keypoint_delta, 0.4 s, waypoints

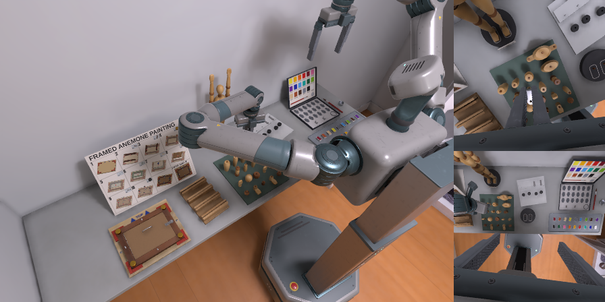R 402 532 965, 0 100 0, 89 0 46, 128. L 139 945 880, 0 100 0, 96 0 30, 11. Base. Camera 1132, 4 76 65, 100 -5 0

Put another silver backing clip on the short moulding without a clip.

R500500500 L376500382490500489510500508 B500500500
